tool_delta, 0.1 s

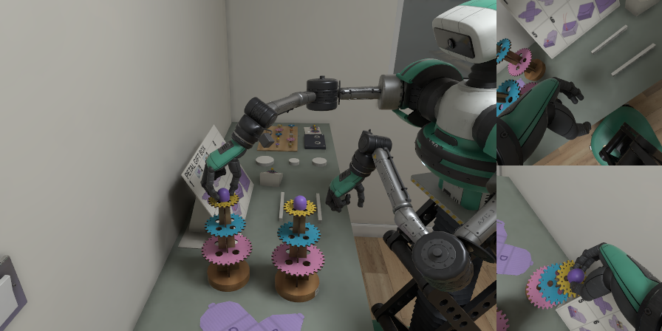R -76 474 809, -1 100 3, -96 0 -27, 23, tips 15 29 124, 24 66 125, 6 66 125, -10 43 56, -22 42 51. L 277 587 914, 32 94 8, 93 -29 -23, 46, tips 15 -16 124, 24 -77 125, 6 -77 125, -10 -40 66, -22 -39 60. Base. Camera 751, -1 44 90, 100 3 0

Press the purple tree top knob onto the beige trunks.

R500500502500500500485t502527490i498487496m500486494r500500500l500500500 L500500500t500500500i500500500m500500500r500500500l500500500 B500500500
